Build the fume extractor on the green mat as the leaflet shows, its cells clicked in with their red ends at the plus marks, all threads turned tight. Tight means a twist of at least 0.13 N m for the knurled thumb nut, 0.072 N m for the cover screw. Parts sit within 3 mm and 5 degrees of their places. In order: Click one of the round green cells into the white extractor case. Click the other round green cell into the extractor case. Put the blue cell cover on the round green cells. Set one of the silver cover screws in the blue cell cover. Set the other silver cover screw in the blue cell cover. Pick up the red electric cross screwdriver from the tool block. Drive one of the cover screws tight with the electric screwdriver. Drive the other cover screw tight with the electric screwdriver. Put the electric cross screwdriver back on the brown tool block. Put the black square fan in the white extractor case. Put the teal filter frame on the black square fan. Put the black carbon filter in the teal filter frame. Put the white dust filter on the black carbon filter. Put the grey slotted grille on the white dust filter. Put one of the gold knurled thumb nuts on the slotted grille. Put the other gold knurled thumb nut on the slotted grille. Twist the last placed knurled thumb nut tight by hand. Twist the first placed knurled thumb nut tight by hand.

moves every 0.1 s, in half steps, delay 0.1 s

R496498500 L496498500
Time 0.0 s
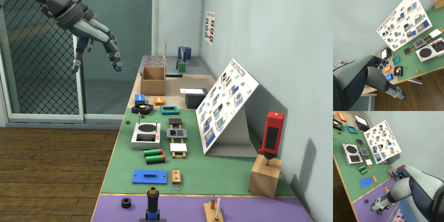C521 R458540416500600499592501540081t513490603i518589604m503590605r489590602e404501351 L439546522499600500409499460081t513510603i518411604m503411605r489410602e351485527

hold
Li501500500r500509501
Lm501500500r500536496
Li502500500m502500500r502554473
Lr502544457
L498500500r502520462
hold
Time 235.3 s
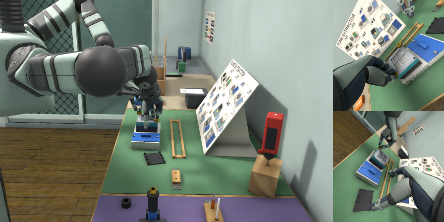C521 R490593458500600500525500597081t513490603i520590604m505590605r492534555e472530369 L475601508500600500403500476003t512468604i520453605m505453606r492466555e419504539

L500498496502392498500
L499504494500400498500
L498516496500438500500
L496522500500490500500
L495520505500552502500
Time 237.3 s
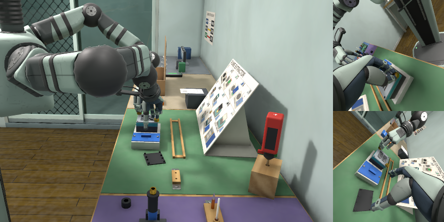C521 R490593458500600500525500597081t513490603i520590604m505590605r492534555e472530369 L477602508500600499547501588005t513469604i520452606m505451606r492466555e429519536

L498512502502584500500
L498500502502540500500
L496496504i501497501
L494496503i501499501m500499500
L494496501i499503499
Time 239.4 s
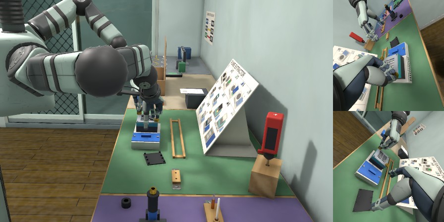C521 R490593458500600500525500597081t513490603i520590604m505590605r492534555e472530369 L475601509499600500424499565003t512468604i520453606m505453605r492466555e412503550

L498500496500390498500e521486455
L500500496500390498500e540512459
L500500498500392500500e554526445
L500498498500394500500
L500498496500392500500
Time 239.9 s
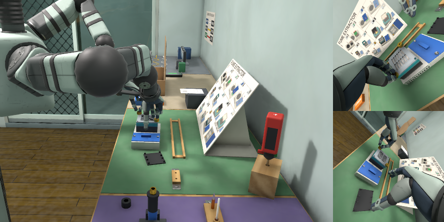C521 R490593458500600500525500597081t513490603i520590604m505590605r492534555e472530369 L475601508500600499404499473003t512468604i520453606m505453605r492466555e421504535

L500498496502392500500
L498510496502426500500
L498522498500474500500e523532473
L496520504500534500500
L494520503498584502500
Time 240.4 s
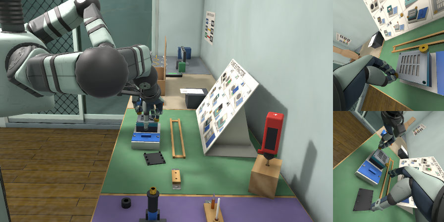C521 R490593458500600500525500597081t513490603i520590604m505590605r492534555e472530369 L476602507501600500434501425001t512468604i520455605m505454604r492466555e427507523

L492518503500606504500i500497501m500498501
L492520503500608504500i501496501m500497501e453488596
L493520505500608504500i501495502m500497502e453480566
L493518505500608504500m500496502e463486547
L493518507502610502500i501494502e478512549
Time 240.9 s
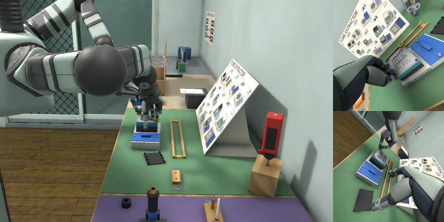C521 R489593458500600500525500597081t513490603i520590604m505590605r492534555e472530369 L476602508501600499400501507001t513468604i519455604m505454604r492466555e415500542

L495518507502614502500i501494502m500496502
L497518508500616502500i501493502
L499518508500618502500
L499518508502618500500i502493502m501495502
L501518506502618500500i502493502
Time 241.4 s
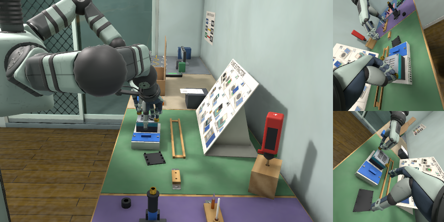C521 R489593458500600500525500597081t513490603i520590604m505590605r492534555e472530369 L476602508500600499453501588002t513468604i519454605m505454605r492466555e417508548

L500518504502616500500m501495502
L500518504502616500500i501493503
L498518502502618500500m500496503
L498520502502618500500
L498514500502594500500
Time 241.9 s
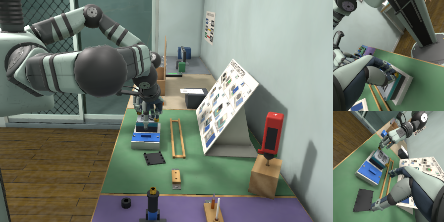C521 R490593458500600500525500597081t513490603i520590604m505590605r492534555e472530369 L477602508500600499552501585004t513468604i520452606m506452606r492466555e431521533

L498502500502548500500i502495501m500498501
L496496502500490500500
L493496505500434498500
L493496505500400498500i501500500m500499500
L492496503500388498500i499504499m500501500
